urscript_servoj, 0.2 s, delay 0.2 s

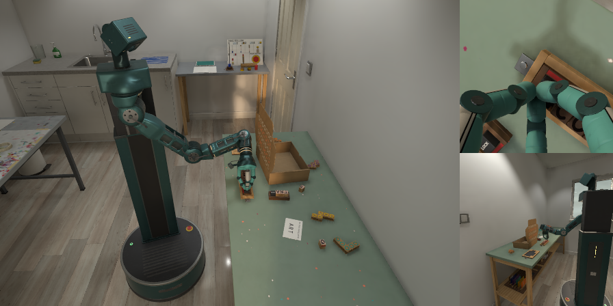R joints -83 38 70 -65 -106 -103, 291 453 56, 36 -10 -93, -89 25 -37, 1, tips 0 -9 153, 7 4 153, -7 4 153. Torso joints 605. Base. Camera 1223 48 929, -79 27 -55, 33 94 -1
servoj([-1.4401, 0.6702, 1.2271, -1.1351, -1.8470, -1.7976])
rq_move(254)
set_thumb([0.000, -0.009, 0.153])
set_index([0.007, 0.004, 0.153])
set_middle([-0.007, 0.004, 0.153])
set_torso([0.605])
set_base([0.000, 0.000, 0.0000])

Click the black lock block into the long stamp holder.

servoj([-1.4398, 0.6656, 1.1965, -1.1260, -1.8321, -1.7659])
set_thumb([0.000, -0.004, 0.151])
set_index([0.000, 0.000, 0.150])
set_middle([0.000, 0.000, 0.150])
